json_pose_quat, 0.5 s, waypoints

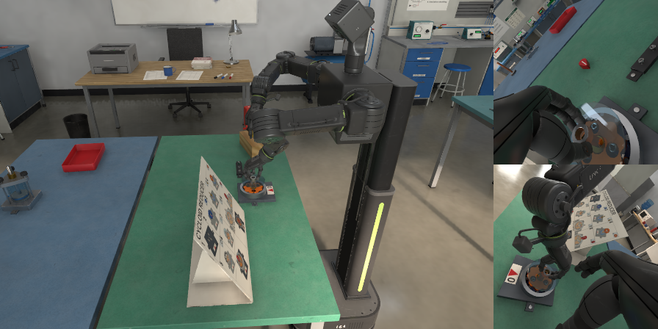R 372 -151 240, 0 0 -100, 42 91 0, 81, tips 12 -10 103, 20 89 104, 5 89 105, -8 34 55, -19 34 49. L 397 -36 83, 0 0 -100, -98 19 0, 20, tips 12 -21 104, 20 -53 105, 6 -53 105, -8 -35 48, -18 -35 44. Base. Camera 520 1141 854, -7 -86 -51, -100 8 0
{"right": {"position": [0.372, -0.151, 0.240], "rotation": [0.000, -0.215, -0.977, 0.000], "gripper": 0.081, "thumb": [0.012, -0.010, 0.103], "index": [0.020, 0.089, 0.104], "middle": [0.005, 0.089, 0.105], "ring": [-0.008, 0.034, 0.055], "little": [-0.019, 0.034, 0.049]}, "left": {"position": [0.397, -0.036, 0.083], "rotation": [0.000, -0.635, 0.773, 0.001], "gripper": 0.020, "thumb": [0.012, -0.021, 0.104], "index": [0.020, -0.053, 0.105], "middle": [0.006, -0.053, 0.105], "ring": [-0.008, -0.035, 0.048], "little": [-0.018, -0.035, 0.044]}, "base": [0.000, 0.000, 0.000]}

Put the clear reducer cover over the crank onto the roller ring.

{"right": {"ring": [-0.009, 0.034, 0.055], "little": [-0.018, 0.034, 0.048]}, "left": {"position": [0.397, -0.036, 0.059], "gripper": 0.005, "thumb": [0.013, -0.029, 0.103], "index": [0.020, -0.050, 0.104], "middle": [0.005, -0.050, 0.104], "little": [-0.017, -0.034, 0.045]}}
